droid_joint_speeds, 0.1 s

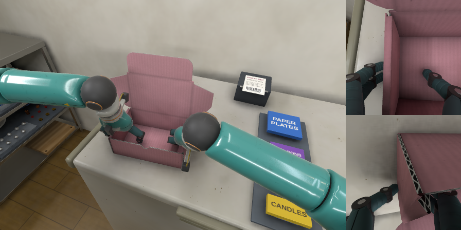R joints 90 57 -57 117 50 -76 -18, 572 -75 809, 54 23 -81, -18 97 15, 21, tips 0 -16 143, 12 24 147, -12 20 146. L joints 104 56 -69 113 -112 91 -9, 535 114 803, 31 7 -95, 4 -100 -6, 69, tips 0 46 146, 12 -41 147, -12 -41 146. Torso joints 347. Base. Camera 193 -158 1269, 70 24 -68, 32 -95 0

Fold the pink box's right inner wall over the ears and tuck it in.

[0.00, 0.01, 0.00, 0.03, -0.01, -0.01, 0.01, 0.97, 0.000, 0.018, -0.011, 0.000, -0.018, -0.008, 0.000, -0.016, -0.010, 0.00, 0.00, 0.00, 0.02, 0.00, 0.01, 0.02, 0.44, 0.000, -0.010, 0.008, 0.000, 0.000, 0.000, 0.000, 0.000, 0.000, 0.001, 0.000, 0.000, 0.00]
